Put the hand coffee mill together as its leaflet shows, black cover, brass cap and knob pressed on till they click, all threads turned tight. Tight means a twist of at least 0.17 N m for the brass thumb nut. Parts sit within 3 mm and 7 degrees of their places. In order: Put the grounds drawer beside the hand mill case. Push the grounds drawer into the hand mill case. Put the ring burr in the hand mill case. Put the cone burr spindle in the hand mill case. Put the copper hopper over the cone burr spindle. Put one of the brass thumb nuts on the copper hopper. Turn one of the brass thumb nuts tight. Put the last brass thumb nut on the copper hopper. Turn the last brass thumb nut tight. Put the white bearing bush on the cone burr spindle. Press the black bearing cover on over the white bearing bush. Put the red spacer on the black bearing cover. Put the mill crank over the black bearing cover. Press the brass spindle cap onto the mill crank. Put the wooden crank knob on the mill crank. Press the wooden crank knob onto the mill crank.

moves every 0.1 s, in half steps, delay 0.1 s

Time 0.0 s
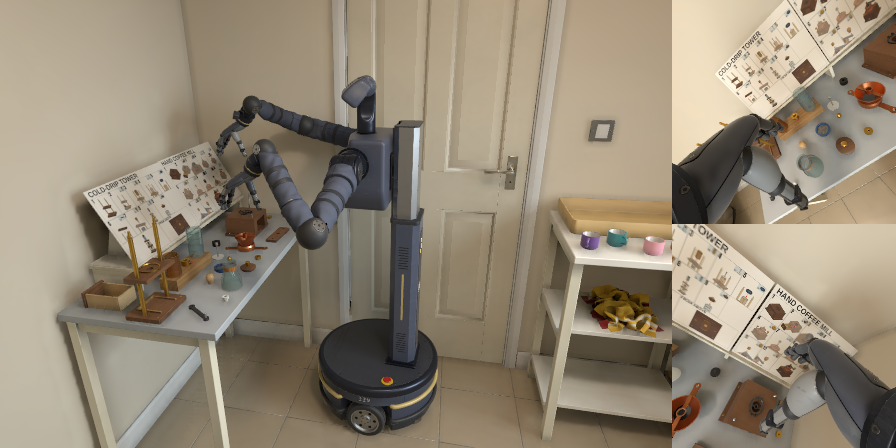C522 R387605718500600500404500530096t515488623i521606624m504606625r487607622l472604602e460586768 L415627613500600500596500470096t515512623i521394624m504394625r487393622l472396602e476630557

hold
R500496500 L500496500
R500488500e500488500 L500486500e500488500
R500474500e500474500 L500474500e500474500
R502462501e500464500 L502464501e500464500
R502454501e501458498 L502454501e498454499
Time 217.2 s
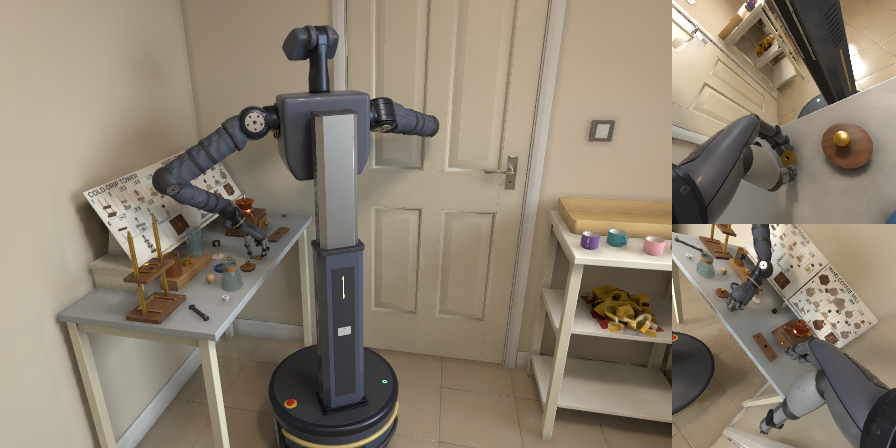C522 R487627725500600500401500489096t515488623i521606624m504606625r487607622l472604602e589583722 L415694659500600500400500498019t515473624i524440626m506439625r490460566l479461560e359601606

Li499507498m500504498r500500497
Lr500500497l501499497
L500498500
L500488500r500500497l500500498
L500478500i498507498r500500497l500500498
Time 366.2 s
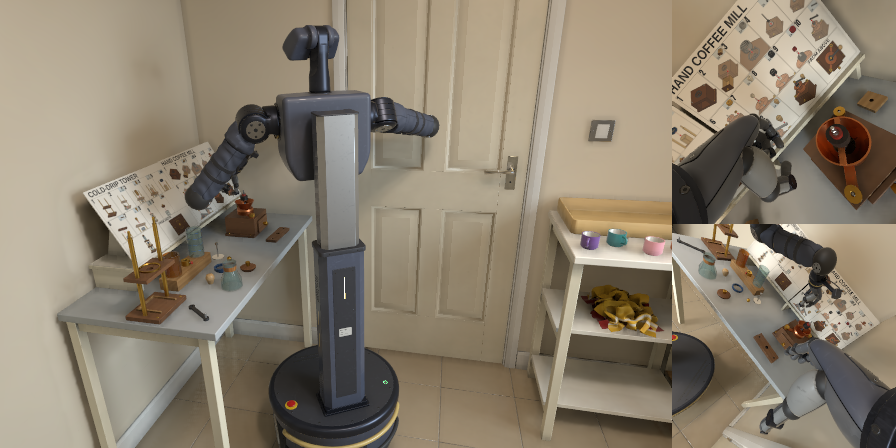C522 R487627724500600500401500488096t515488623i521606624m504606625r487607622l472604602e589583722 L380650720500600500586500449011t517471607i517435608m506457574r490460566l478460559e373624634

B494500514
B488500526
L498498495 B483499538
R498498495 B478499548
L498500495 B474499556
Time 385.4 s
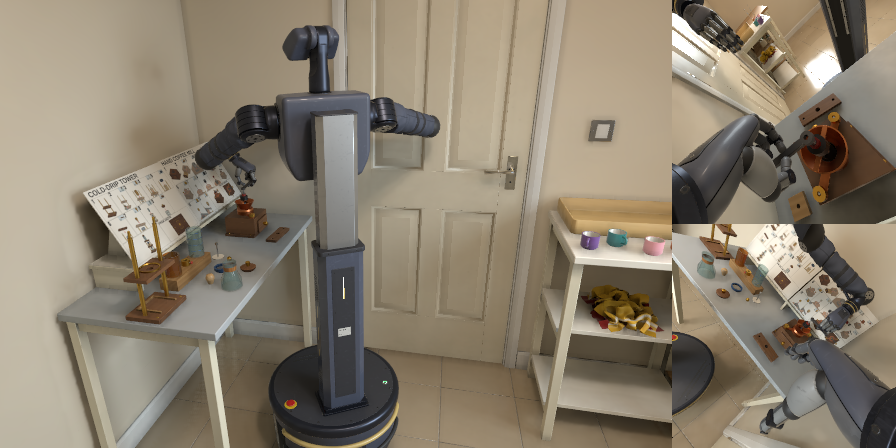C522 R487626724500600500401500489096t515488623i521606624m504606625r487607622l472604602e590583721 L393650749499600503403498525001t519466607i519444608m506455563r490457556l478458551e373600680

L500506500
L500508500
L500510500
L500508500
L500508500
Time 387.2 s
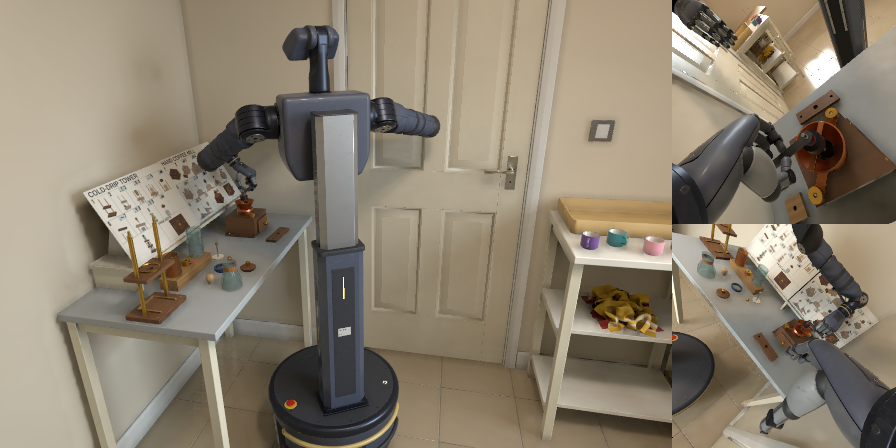C522 R487626724500600500401500489096t515488623i521606624m504606625r487607622l472604602e590583721 L394656749500600504404499527001t519466607i519444608m506455563r490457556l478458551e374602681

hold
hold
hold
Lt500492496i502508495
Lt499500500i500501500
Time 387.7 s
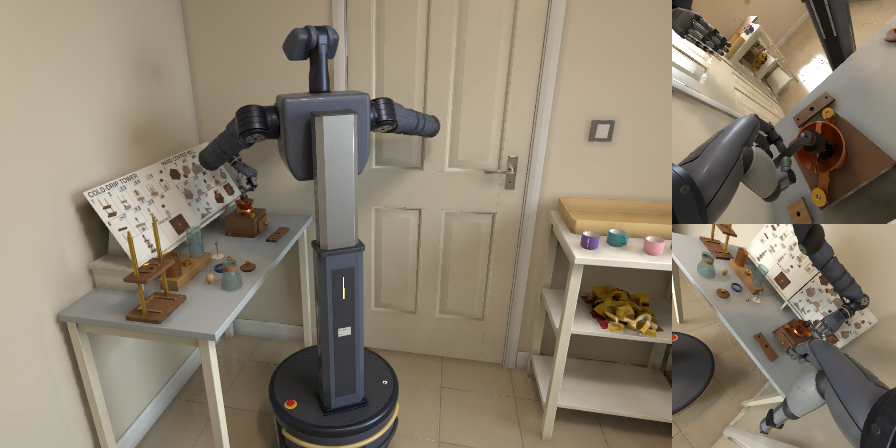C522 R487626724500600500401500489096t515488623i521606624m504606625r487607622l472604602e590583721 L394656749500600504406499533001t519466607i519444608m506455563r490457556l478458551e375601682

Lt500502500i499499500
Lt500503501i499497500
Lt501504500i500496500
Lt500502500i500495500m500501502r500501502l500501501
Lt499500499m500501506r500501504l500502504
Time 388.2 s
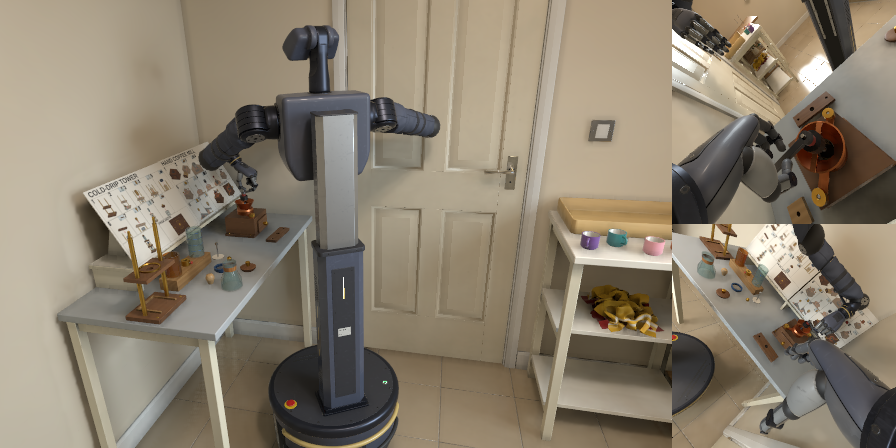C522 R487626724500600500401500489096t515488623i521606624m504606625r487607622l472604602e590583721 L394656749500600504406499533007t519470607i518440608m506455563r490457556l478458551e375601682

Li499498499m500502507r500502507l500501503
L500484500497500501500m500500506l501501505
L500458500494500499500m500500505r500500502
L501456503494500499500m500500502r500500502l500500503
L500476500m500500502r500500502l500500502
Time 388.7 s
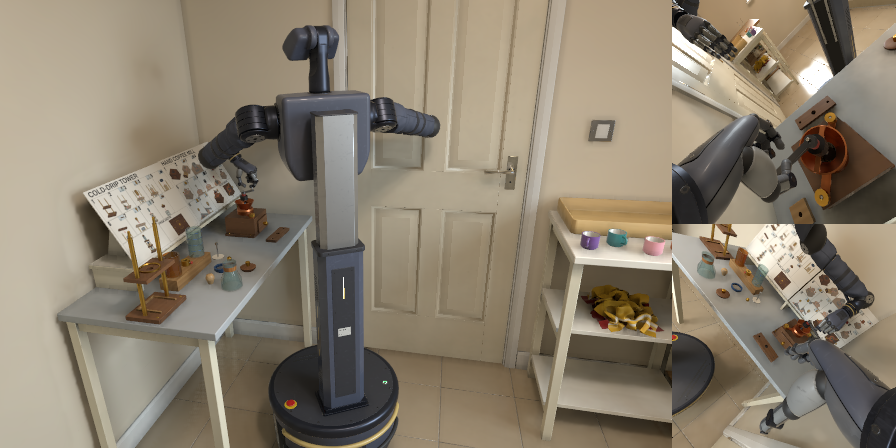C522 R487626724500600500401500489096t515488623i521606624m504606625r487607622l472604602e590583721 L394650749500600501406500533007t518470607i518437608m506457572r490459562l479460557e375600683

Lm500499502
L500500500r500500502
Ll501500501
Lt500500501i500499502m500500501
Lt500507509i499490511m499499510l500500501
Lt501519517i501475518m498487534
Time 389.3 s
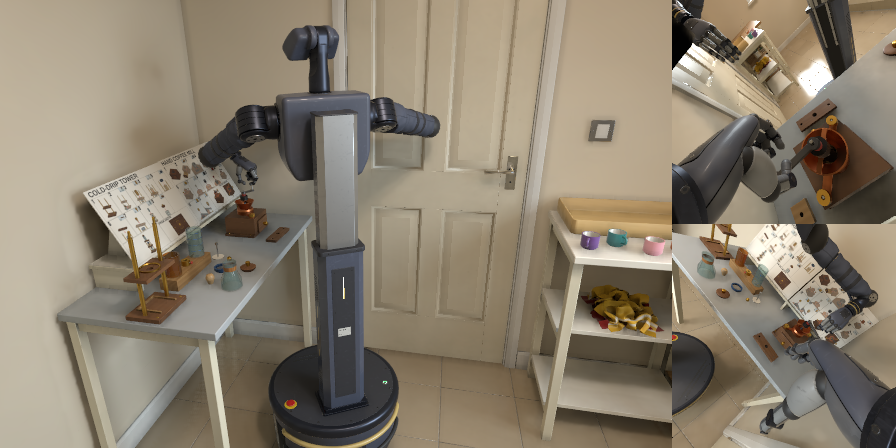C522 R487626724500600500401500489096t515488623i521606624m504606625r487607622l472604602e590583721 L395649749500600500406500533008t518470607i518436609m506457575r490459566l479460559e375599684

Lt500532516i504465513m499458547
Lt500533507i505470504m500446538
Lt497522500i505484499m502452516
Lt497512498i503494499m502474502
Lm501489499
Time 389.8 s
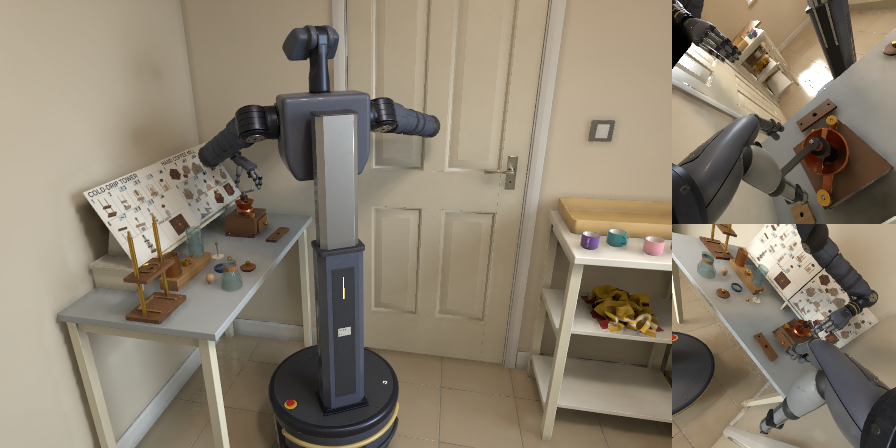C522 R487626724500600500401500489096t515488623i521606624m504606625r487607622l472604602e590583721 L395649749500600500406500533092t518507624i522395625m505404626r490459566l478460559e375599684

hold
hold
L497486464500496500500t500492501i500509501m500509500e466504461
L493472428500494500500t500488501i500512501m500512500
L490468401500492500500t500485501i500512500m500512500
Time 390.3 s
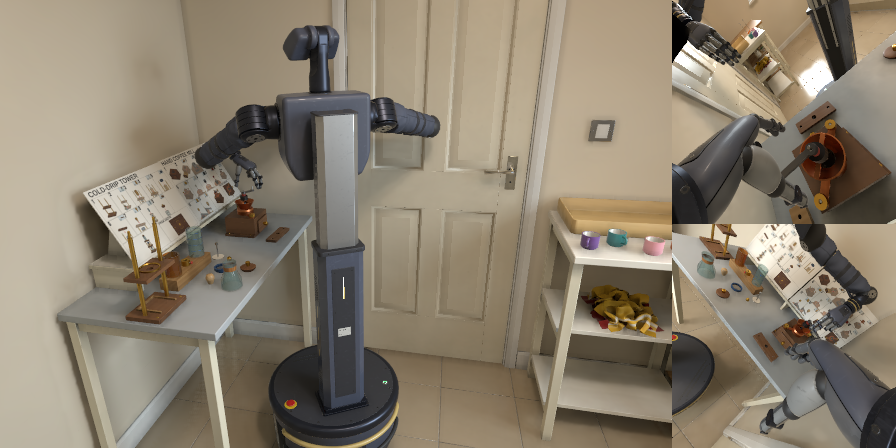C522 R488627725500600500401500489096t515488623i521606624m504606625r487607622l472604602e590583721 L394647744500600500405500532093t515508624i523401626m506399625r490459566l478460559e372599681

L490468392500490500500t499487500i500510500m500512500
L489476390498490499500t499487500i500511500m500512500
L492484389498490499500t500487500i500512500m500512500
L492490389498490499500t500488500i500511500m500512500
L490496388499490497500t500490500i500512500m500512500
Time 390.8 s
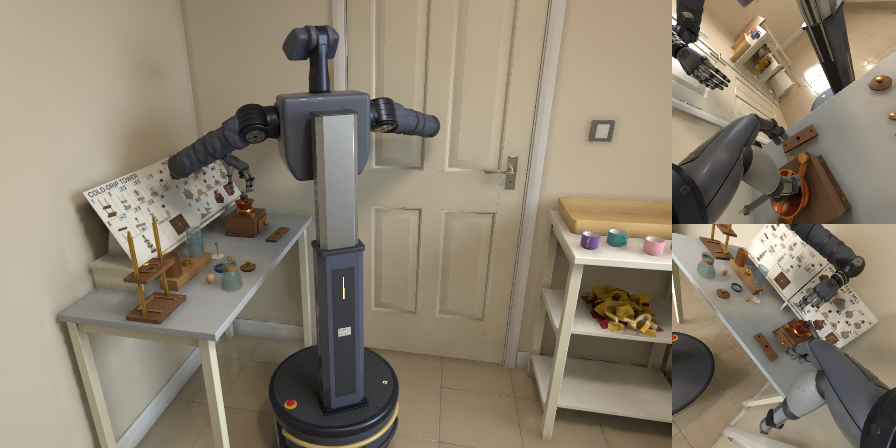C522 R487627724500600500401500489096t515488623i521606624m504606625r487607622l472604602e590583721 L392640716499600501403499523053t515486624i523419626m506418625r490459566l478460559e356599652

L489502385499490497500t500499500i500501500m500504500e462440380
L491508386498488499500t501494499i500504499m500503499l501500499e469418385
L492522393498488499500t500499500i500504500m500504500l501500500
L492542400500490500500t500497500
L493564412500490500500t500498500i500501500m500501500
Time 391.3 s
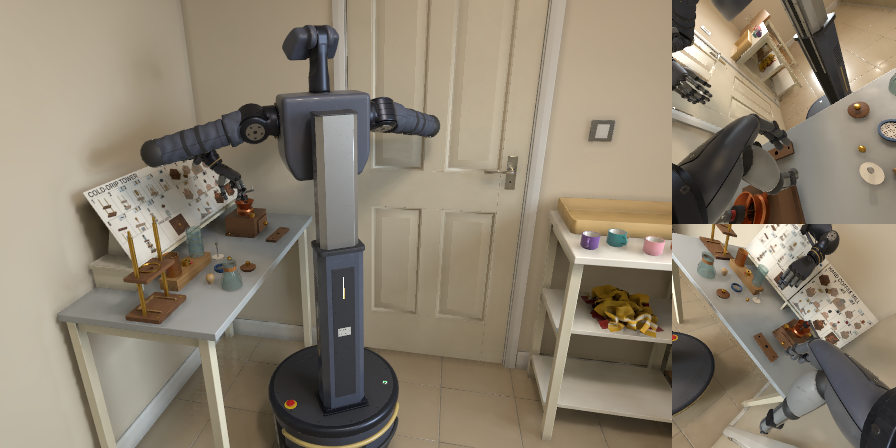C522 R487626724500600500401500489096t515488623i521606624m504606625r487607622l472604602e590583721 L389644686500600500401500513035t515479624i523429625m506428625r490459566l479460559e348582621

L492578426498490499500t501485497i500506498m500506498r500500498l500500498
L493590437499490497500t500497500i500502500m500502500r500501500l500501500
L494596444501490498500t501491498i500506499m500506499r500500499l500500499
L495598445500490500500t499506502i500497501m500497501r500500501l500500501
L496594448500490500500r500500501l500500501
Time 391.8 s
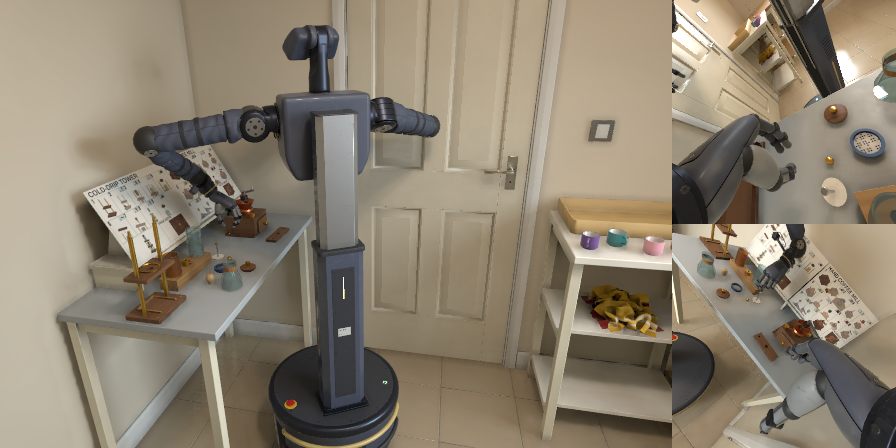C522 R487627724500600500401500489096t515488623i521606624m504606625r487607622l472604602e590583721 L388667667500600500400500503020t516469623i523434625m506434624r490460565l479461558e347570612

L497586460
L498572474500496500500t500503500
L499542488
L499514497
hold
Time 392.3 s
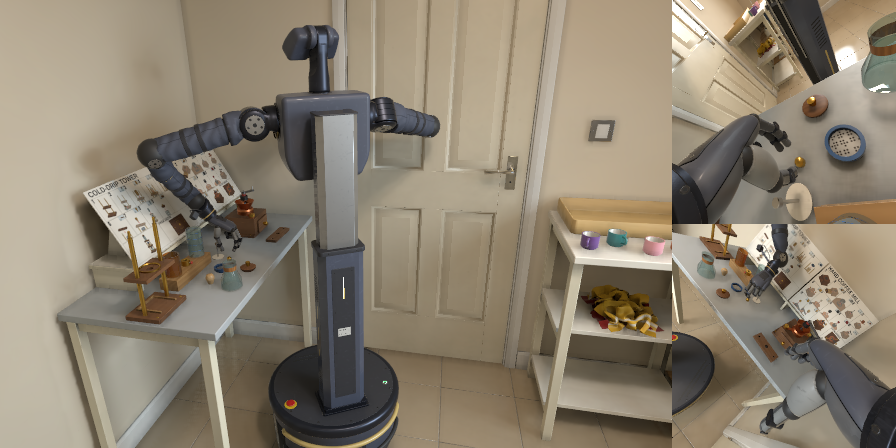C522 R487626724500600500401500489096t515488623i521606624m504606625r487607622l472604602e590583721 L387685659501600500400501498031t515476624i523430625m506430625r490460566l479461560e349580611

hold
hold
hold
hold
L500518500
L502538501501500503500
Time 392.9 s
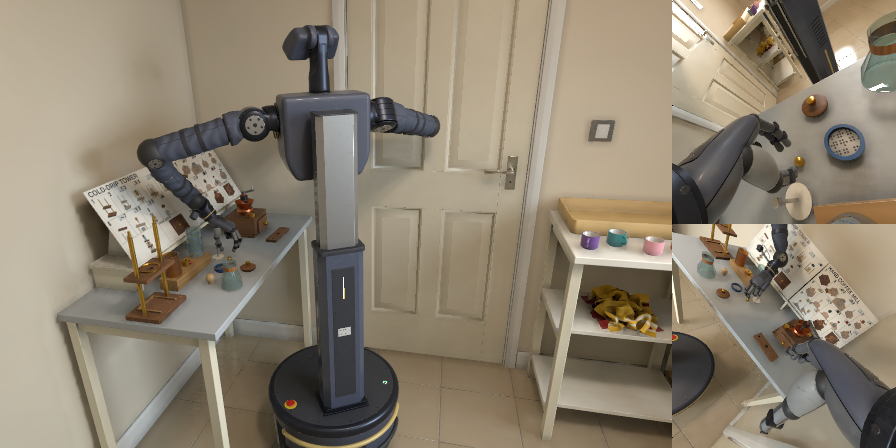C522 R487626724500600500401500489096t515488623i521606624m504606625r487607622l472604602e590583721 L387686659500600500400500499031t515476624i523430625m506430625r490460566l479461560e349580611

L502544501
L500538500
L500522500
hold
L500500500
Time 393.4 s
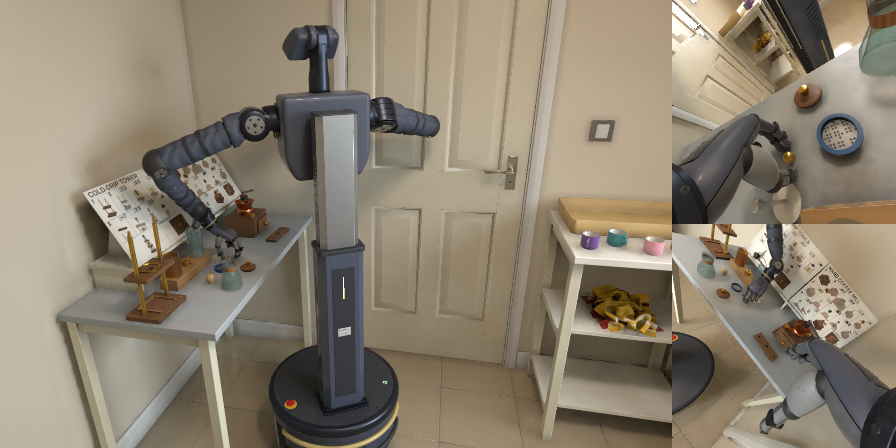C522 R487626724500600500401500489096t515488623i521606624m504606625r487607622l472604602e590583721 L387694659499600500400499499031t515476624i523430625m506430625r490460566l479461560e351588611

Lt500495500i500504500m500504500
Li500505500m500505500
Lt500495500i500505500m500505500
Lt500496500i500505500m500505500
Lt500496500i500505500m500505500
Lt500496500i500505500m500505500
